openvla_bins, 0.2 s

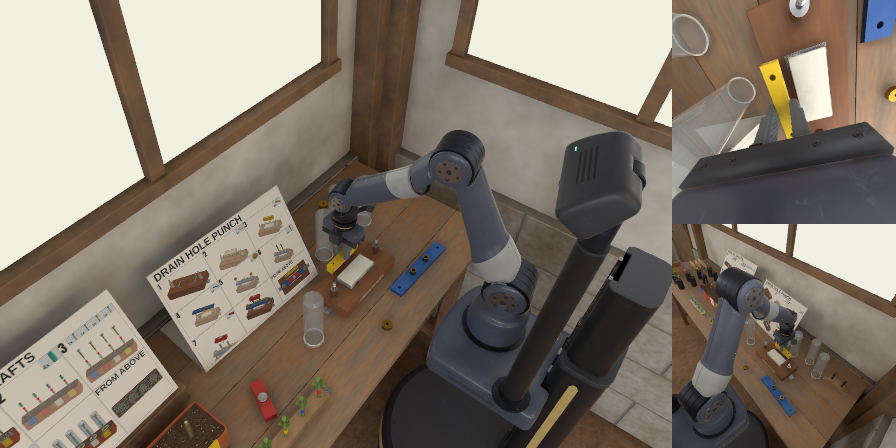R 19 81 1535, -2 68 73, 79 45 -40, 19. Base. Camera 1267, 2 -69 -73

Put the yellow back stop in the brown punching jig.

128 133 134 128 128 128 0 128 128 128
